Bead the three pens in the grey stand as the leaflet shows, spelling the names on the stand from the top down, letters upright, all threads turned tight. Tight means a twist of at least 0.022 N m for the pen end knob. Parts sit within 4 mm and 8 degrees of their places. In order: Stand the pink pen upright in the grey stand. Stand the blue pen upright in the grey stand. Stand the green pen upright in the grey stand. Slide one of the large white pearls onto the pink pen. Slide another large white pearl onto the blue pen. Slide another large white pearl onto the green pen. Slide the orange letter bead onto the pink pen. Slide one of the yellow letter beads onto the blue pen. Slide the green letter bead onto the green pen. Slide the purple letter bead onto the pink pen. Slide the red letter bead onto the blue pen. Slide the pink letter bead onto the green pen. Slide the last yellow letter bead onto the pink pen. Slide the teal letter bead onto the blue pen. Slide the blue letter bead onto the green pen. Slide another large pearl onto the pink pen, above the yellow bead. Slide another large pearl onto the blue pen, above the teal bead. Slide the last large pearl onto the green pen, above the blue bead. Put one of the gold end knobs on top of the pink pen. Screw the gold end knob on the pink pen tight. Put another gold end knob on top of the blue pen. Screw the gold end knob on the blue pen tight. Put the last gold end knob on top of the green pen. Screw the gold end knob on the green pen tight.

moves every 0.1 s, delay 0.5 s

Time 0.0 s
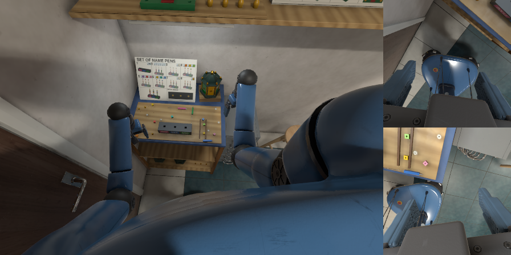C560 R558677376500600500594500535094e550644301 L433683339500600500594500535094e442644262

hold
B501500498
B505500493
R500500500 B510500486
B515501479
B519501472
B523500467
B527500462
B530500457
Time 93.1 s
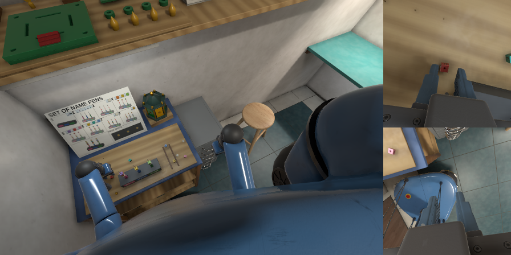C560 R534684322497600509594500535028e551649241 L391719304492598516586499551028e443651231

L500507500500499500500
L501513500
L501513500
L500509500500500501483
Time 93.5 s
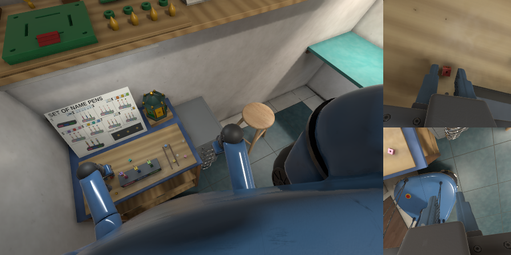C560 R534684322497600509594500535028e551649241 L391722304491598516586500551028e442651231

L500505500
L500503500
L500501500
hold
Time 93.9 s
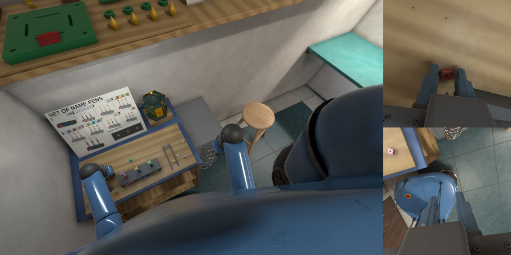C560 R534684322497600509594500535028e551649241 L391726304491598515586500552028e442651231

hold
L500489500
L501478500500500499496
L503468500
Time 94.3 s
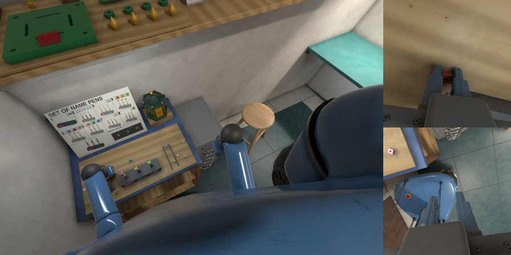C560 R534684322497600509594500535028e551649241 L391728304490598515586500552014e442651232

L507460501
L518456502499501500500
L529456504499502500500
L537455506500503500500
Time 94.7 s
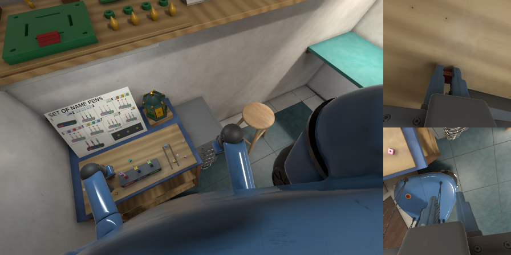C560 R534684322497600509594500535028e551649241 L391724304490598516586500552014e442651231

L541455506500503500500
L541462505500503499500
L540470506
L539482506
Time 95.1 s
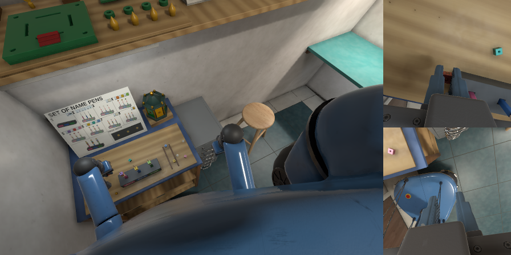C560 R534684322497600509594500535028e551649241 L397707305491598515586500551014e444652229

L538492506499501499500
L531498505
L522499504
L512500502
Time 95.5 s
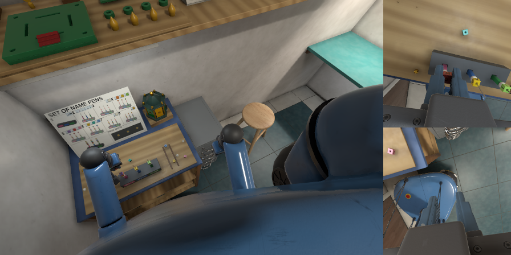C560 R534684322497600509594500535028e551649241 L414689307491598516588500547014e446652225

hold
hold
hold
L500506500
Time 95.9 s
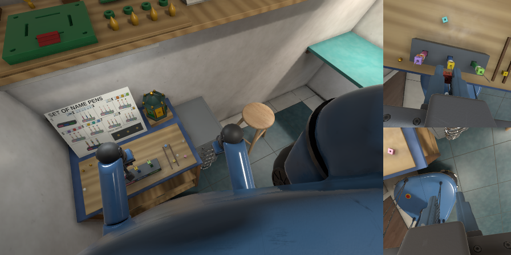C560 R534684322497600509594500535028e551649241 L428685309491598515588501547014e446652225

L500511500
L500511500
L500508500
L500508500
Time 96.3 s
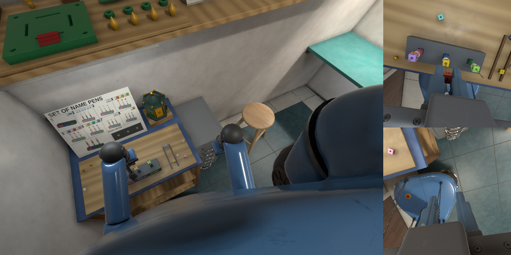C560 R534684322497600509594500535028e551649241 L430685309492598515588500547014e446652225

L500511500
L500517500
L500521500
L500520500
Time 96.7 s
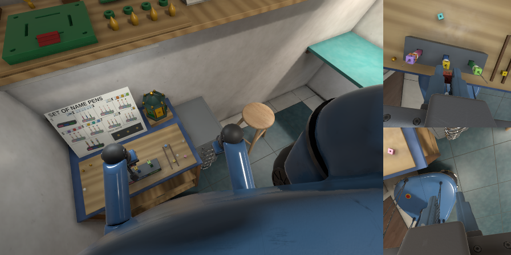C560 R534684322497600509594500535028e551649241 L430689310492599515588500547014e446652224

L501515500
L501508499
hold
L500500500
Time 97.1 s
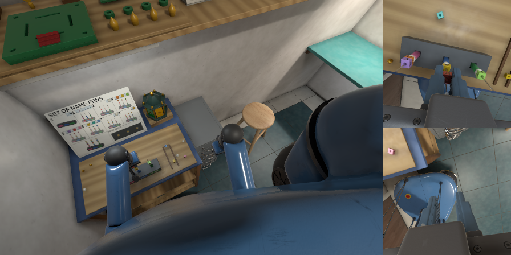C560 R534684322497600509594500535028e551649241 L430696310492599515588500547014e446652223

hold
L500500500500500500514
hold
L500499500
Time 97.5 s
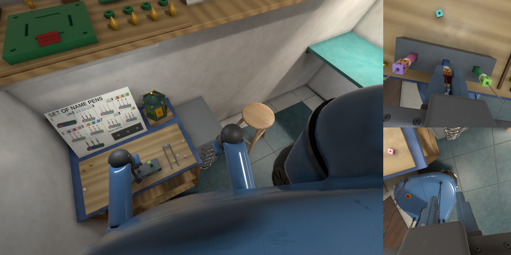C560 R534684322497600509594500535028e551649241 L430701309492598515588500547014e446651222

hold
hold
hold
L504496492
L510491484
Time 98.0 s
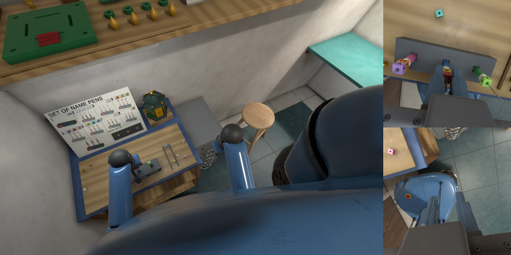C560 R534684322497600509594500535028e551649241 L430701310492598515588500547016e446651222

L519485483501503500500
L529480488500506500500
L538476504500510500500
L544475520500514500500
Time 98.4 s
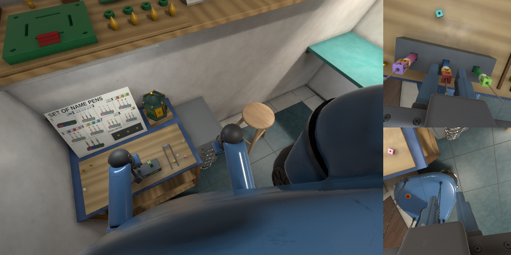C560 R534684322497600509594500535028e551649241 L430701309492598515588500547028e446651222

L548478529499516500500
L549483532499517500500
L550497532500518499500
L549512530500517499500
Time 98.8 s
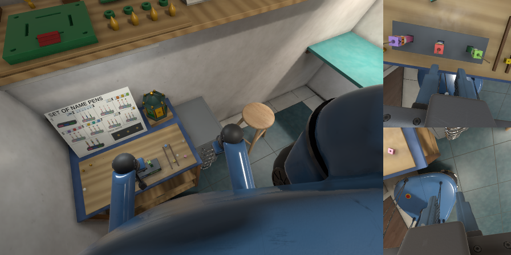C560 R534684322497600509594500535028e551649242 L440694304493598516591500541028e446651216

L543528525500515499500
L537540522501513499500
L533546521501511499500
L532547520500511500500
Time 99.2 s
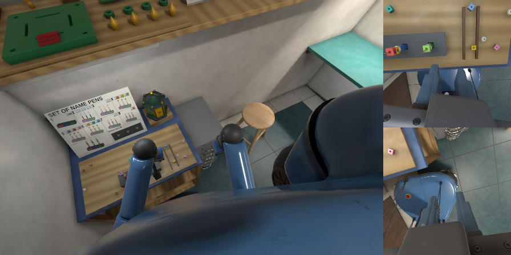C560 R534684322497600509594500535028e551649241 L461685315496598517598501518028e446652228

L529544518500510500500
L524539515501508499500
L515530509501505499500
L507520504500503499500
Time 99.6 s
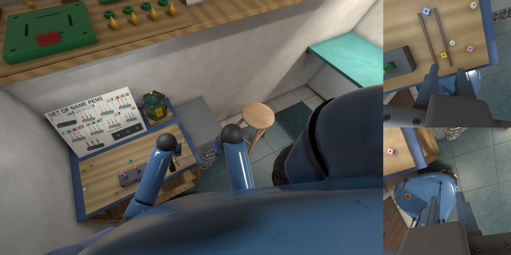C560 R534684322497600509594500535028e551649241 L479699326500598518600501496028e450650240

L502510501
hold
hold
hold
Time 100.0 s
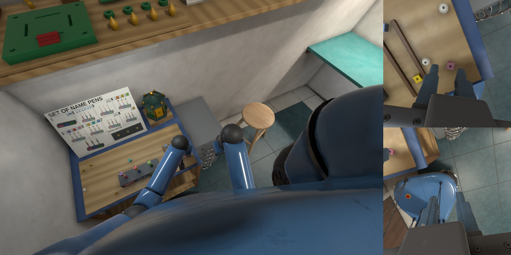C560 R534684322497600509594500535028e551649241 L491718333502598517599501483028e456648250

L500507500
L500514500501501500500
L500514500
L500510500500500500483
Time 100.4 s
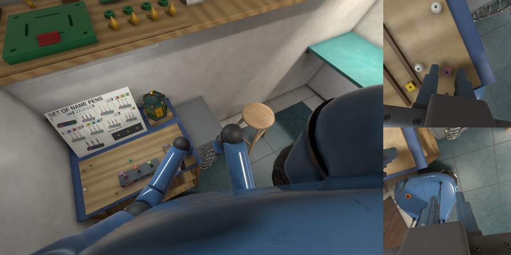C560 R534684322497600509594500535028e551649241 L492722333503598517598500481028e458647252

L500505500
L500502500
hold
hold
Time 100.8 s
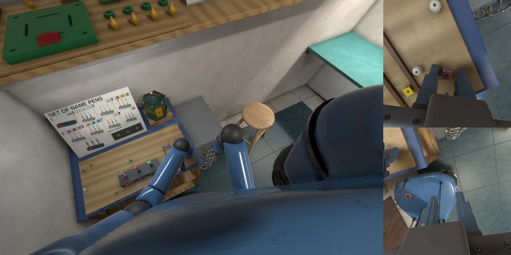C560 R534684322497600509594500535028e551649241 L492725333503598518598500480028e457647253

hold
hold
L500500500500500500496
hold
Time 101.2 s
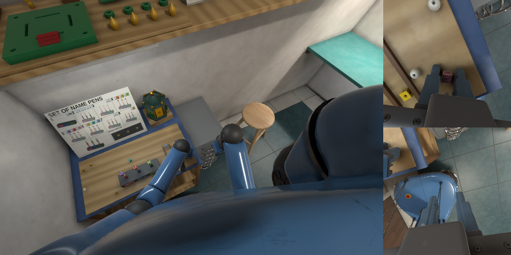C560 R534684322497600509594500535028e551649241 L492728333503598518598500481017e458647254

hold
L499490500
L497480499500499500500
L486473494500493500500
L474467490500487500500
L465463487500483500500
L460462486499480501500
L458462485499479501500
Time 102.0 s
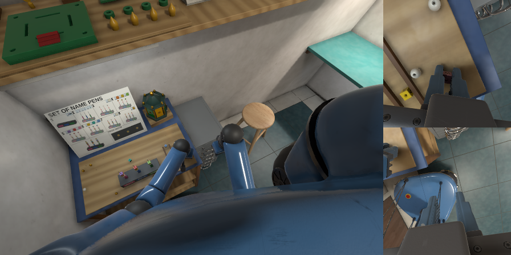C560 R534684322497600509594500535028e551649241 L492726334503598518598500481014e458647253

L458462485499478500500
L458462485500478500500
L458464485500479501500
L460471485499484501500
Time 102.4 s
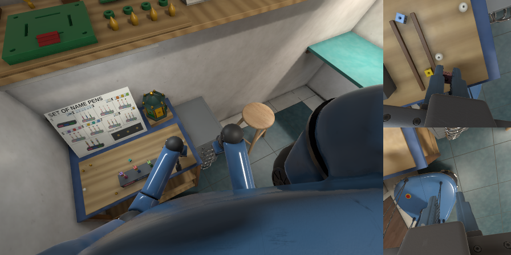C560 R534684322496600509594500535028e551649241 L482712330501598518600499498014e452650245

L464480487499489501500
L472489491500494501500
L481496493500497501500
L490499496
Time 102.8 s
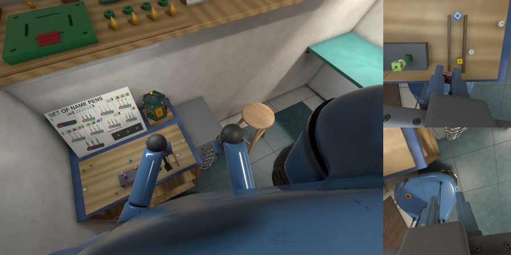C560 R534684322496600509594500535028e551649241 L464695323496598518596499529014e448651236

hold
hold
hold
L500506500
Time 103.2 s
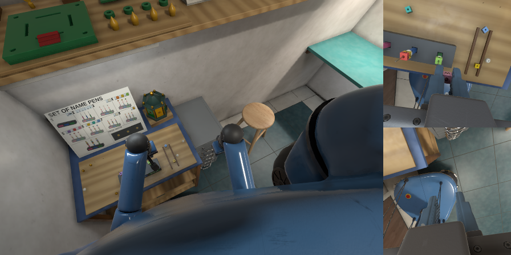C560 R534684322497600509594500535028e551649241 L449686318492598516589500546014e446651233

L500511500
L500511500
L500508500
L500509500
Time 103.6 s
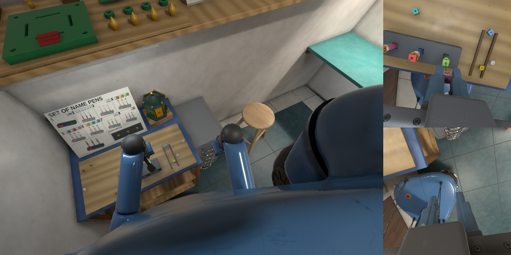C560 R534684322497600509594500535028e551649241 L446685317491598516588500547014e446651232

L500511500
L500516500
L500521500
L500520500
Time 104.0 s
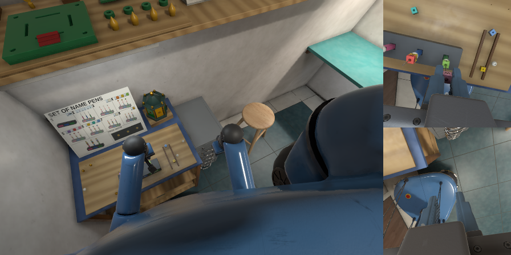C560 R534684322497600509594500535028e551649241 L446689317491598516588500547014e446652231

L500515500
L500508500
hold
hold
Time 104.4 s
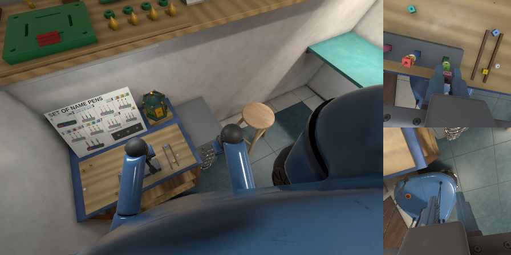C560 R534684322497600509594500535028e551649241 L446694317491598516588501547014e446652230

hold
L500499500500500500514
hold
hold
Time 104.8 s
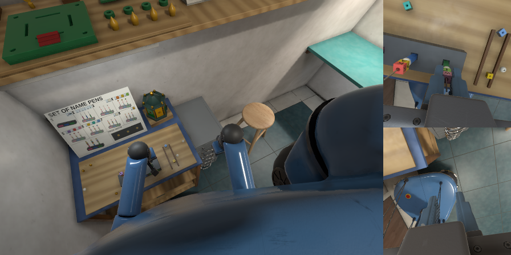C560 R534684322497600509594500535028e551649241 L446701317491598516588500547014e446652229

hold
hold
hold
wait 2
L504496492
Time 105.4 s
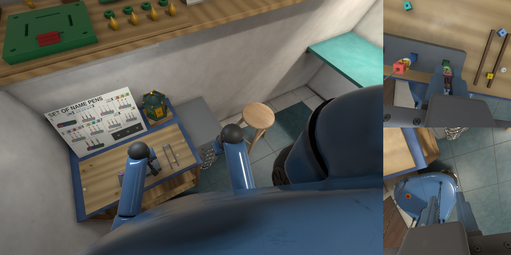C560 R534684322497600509594500535028e551649241 L446701317491598516588500547019e446652228

L509492485500499500500
L516491483501490501500
L521491487503480502500
L522496498504472503500
L520503509504467504500
L518509515503465504500
